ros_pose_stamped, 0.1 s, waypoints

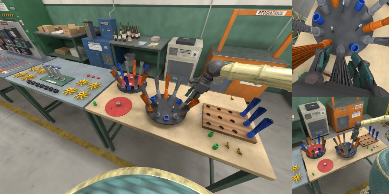R 709 -107 153, -4 31 -95, 100 3 -4, 58. Base. Camera 131 23 628, 72 21 -67, 28 -96 0
pose: {position: {x: 0.7088, y: -0.1069, z: 0.1527}, orientation: {x: -0.692, y: -0.705, z: -0.095, w: 0.125}}
gripper: {position: 0.0579}
base: {forward: 0.0000, left: 0.0000, turn_left: 0.000}

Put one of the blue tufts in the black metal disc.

pose: {position: {x: 0.7101, y: -0.1337, z: 0.1658}, orientation: {x: -0.692, y: -0.705, z: -0.094, w: 0.125}}
gripper: {position: 0.0569}
base: {forward: 0.0001, left: 0.0000, turn_left: 0.001}
